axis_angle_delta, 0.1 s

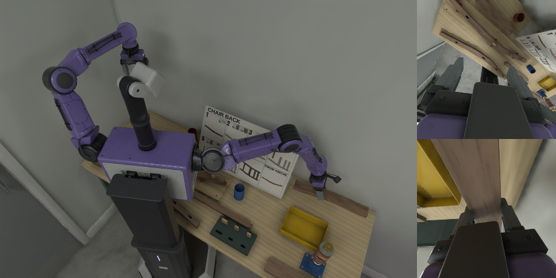R 213 -779 124, -19 -34 -92, 94 -33 -7, 54. L 451 161 609, 2 2 -100, 5 -100 -1, 90. Base. Camera -565 -343 1381, 64 11 -76, 14 -99 -3

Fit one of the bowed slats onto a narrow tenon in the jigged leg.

right position: -1.6 1.6 7.8; rotation: 0.14 0.94 0.32 10.7; gripper: 4.4
left position: -5.1 -0.1 -1.0; rotation: 0.08 -0.19 0.98 2.6
base: 0.0 0.0 0.0
